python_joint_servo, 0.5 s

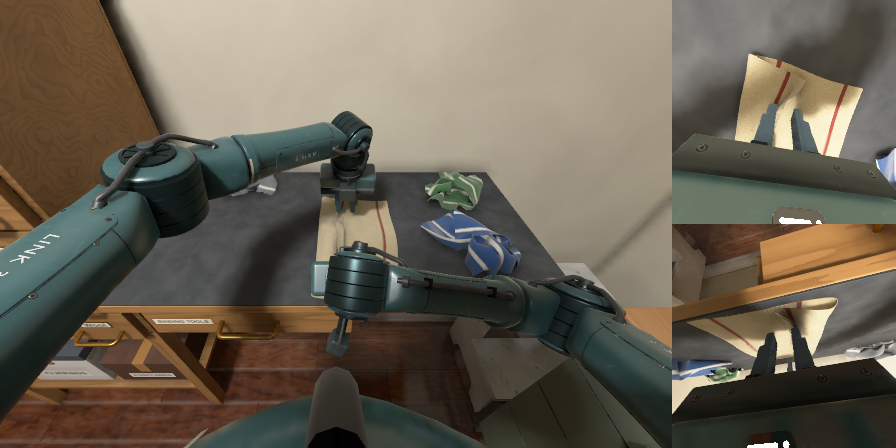R joints 54 18 -75 123 20 -109 -98, 418 -21 891, 64 0 -77, 0 100 -1, 22. L joints 88 -3 -97 46 -99 75 -128, 620 -22 888, 26 1 -97, 0 -100 -1, 22. Torso joints 357. Base. Head 0 42. Camera 113 0 1291, 74 0 -67, 0 -100 0
right.servo_j([0.951, 0.317, -1.315, 2.153, 0.350, -1.895, -1.719])
right.gripper.move(0.022)
left.servo_j([1.540, -0.060, -1.691, 0.807, -1.722, 1.303, -2.240])
left.gripper.move(0.022)
torso.move(0.357)
base.move(0.000, 0.000, 0.000)
head.move(0.001, 0.735)

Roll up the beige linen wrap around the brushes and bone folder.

right.servo_j([0.949, 0.352, -1.307, 2.177, 0.358, -1.887, -1.725])
left.servo_j([1.540, -0.097, -1.688, 0.765, -1.719, 1.307, -2.246])
